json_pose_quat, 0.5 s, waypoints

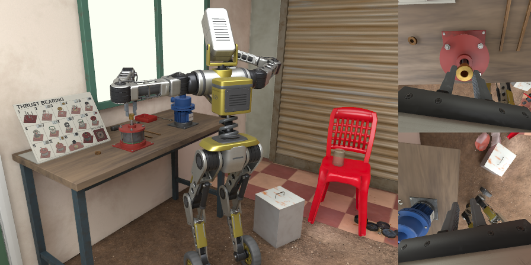R 419 -250 262, 0 0 -100, -67 -75 0, 24. L 258 420 180, 0 0 -100, 26 -97 0, 33. Base. Camera -1360 750 591, 87 -39 -31, -41 -91 0
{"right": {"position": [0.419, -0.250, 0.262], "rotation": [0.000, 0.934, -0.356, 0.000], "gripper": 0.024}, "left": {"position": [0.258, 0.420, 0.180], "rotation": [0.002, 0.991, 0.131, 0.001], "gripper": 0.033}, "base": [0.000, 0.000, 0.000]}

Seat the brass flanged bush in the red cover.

{"right": {"position": [0.420, -0.250, 0.262]}, "left": {"position": [0.257, 0.420, 0.149], "rotation": [0.002, 0.991, 0.131, 0.002], "gripper": 0.021}}
